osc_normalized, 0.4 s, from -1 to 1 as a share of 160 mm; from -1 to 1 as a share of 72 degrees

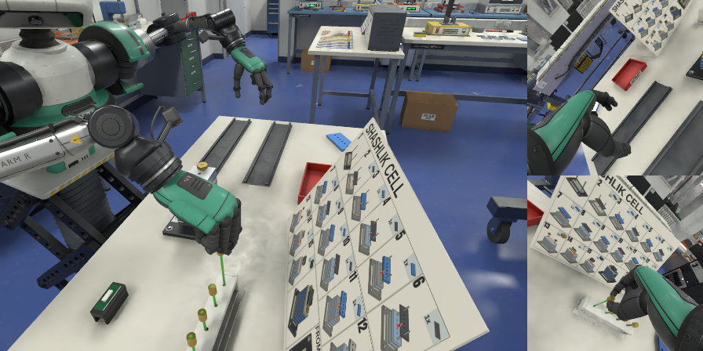R 592 -221 146, 4 0 -100, 99 14 4, 1, tips 15 35 124, 16 58 126, 7 44 65, -10 42 57, -21 40 52. L 414 322 183, 1 -1 -100, -98 20 -1, 77, tips 15 -1 124, 24 -93 126, 6 -93 125, -10 -40 66, -21 -39 60. Base. Camera 777 -516 496, -30 78 -54, 93 36 0

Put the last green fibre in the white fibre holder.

[-0.001, 0.001, -0.200, 0.000, 0.000, 0.000, 1.00, 0.000, 0.000, 0.000, 0.000, 0.000, 0.000, 0.000, 0.000, 0.000, 0.000, 0.000, 0.000, 0.000, 0.000, 0.000, 0.000, 0.000, 0.000, 0.000, 0.000, 0.000, -0.61, 0.000, 0.000, 0.000, 0.000, 0.000, 0.000, 0.000, 0.000, 0.000, 0.000, 0.000, 0.000, 0.000, 0.000, 0.000, 0.000, 0.000, 0.000]
